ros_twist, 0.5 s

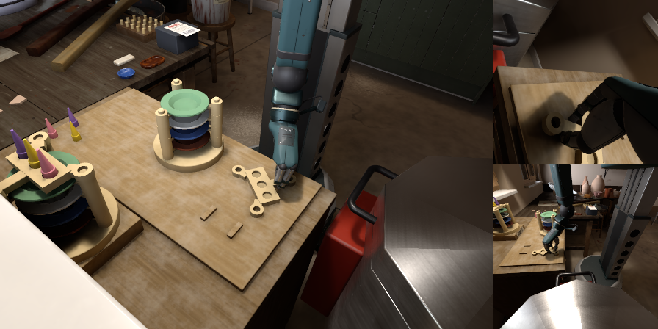R 437 227 747, 4 -6 -100, 82 57 0, 7, tips 14 29 124, 16 59 126, 7 44 68. Camera 912 448 1294, -60 -40 -70, -60 80 5

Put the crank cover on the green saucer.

twist: {linear: {x: 0.033, y: 0.012, z: 0.001}, angular: {x: 0.48, y: 0.21, z: -0.75}}
gripper: {position: 0.000}
thumb: {thumb_x: 0.000, thumb_y: 0.000, thumb_z: 0.000}
index: {index_x: 0.000, index_y: 0.000, index_z: 0.000}
middle: {middle_x: 0.000, middle_y: 0.000, middle_z: 0.000}
